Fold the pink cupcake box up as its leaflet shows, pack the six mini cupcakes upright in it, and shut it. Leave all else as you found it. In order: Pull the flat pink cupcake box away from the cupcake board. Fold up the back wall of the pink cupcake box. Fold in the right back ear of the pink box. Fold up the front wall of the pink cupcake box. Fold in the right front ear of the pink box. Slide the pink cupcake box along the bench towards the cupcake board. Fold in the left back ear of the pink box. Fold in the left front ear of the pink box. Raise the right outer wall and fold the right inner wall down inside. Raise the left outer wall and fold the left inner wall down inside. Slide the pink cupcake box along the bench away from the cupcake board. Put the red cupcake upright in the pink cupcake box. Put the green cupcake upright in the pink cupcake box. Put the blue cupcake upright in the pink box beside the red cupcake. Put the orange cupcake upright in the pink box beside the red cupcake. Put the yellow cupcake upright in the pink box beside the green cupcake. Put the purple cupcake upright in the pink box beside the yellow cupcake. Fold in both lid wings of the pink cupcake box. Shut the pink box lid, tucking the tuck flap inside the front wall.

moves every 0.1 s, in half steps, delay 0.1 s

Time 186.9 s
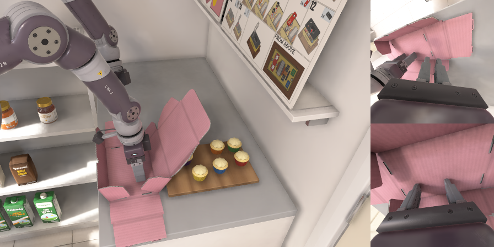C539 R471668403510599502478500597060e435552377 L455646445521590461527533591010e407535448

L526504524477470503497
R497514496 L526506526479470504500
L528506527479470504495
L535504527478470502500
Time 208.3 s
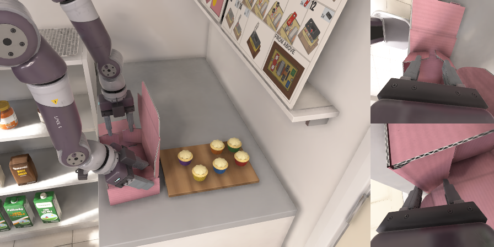C539 R479655387563572529470489595054e431546364 L454655432502600501595498531054e421535429

R501512494466500490500
R501512494466500490497
R503514490467502493500
R504514489469502494494
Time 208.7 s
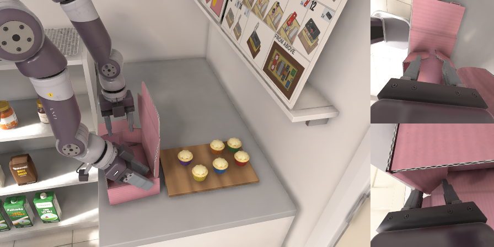C539 R479657386569572511470514594049e429548371 L454655432501600500595499531054e421535429

R502508492480500495500
R502504497494500499490
R501504494
R502504492500502500490
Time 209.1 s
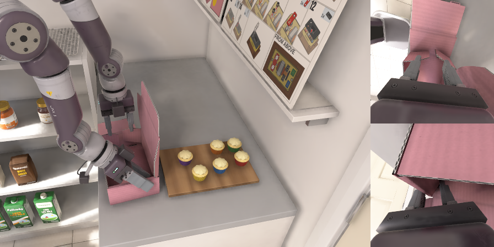C539 R480659384571570500471529591035e428550375 L454655432501600500595499531054e421535429

R504504489502502501490
R505506487502502501490
R505506487500502500490
R503508490500502500490
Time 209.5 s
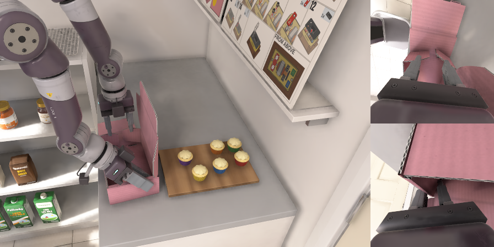C539 R480659384571571503470526592027e429550374 L454655432502600500595498531055e421535429

R502508492510502503490
R500510496524502507490
R501510498532502509491
R501508498532502509492
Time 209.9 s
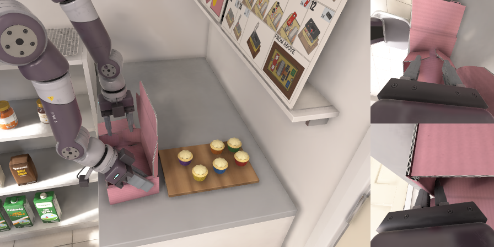C539 R480658383569571511469516594016e430549370 L454655432501600501595498531055e421535429

R499508497519504506493
R500508496506502501494
R500508496500502500494
hold
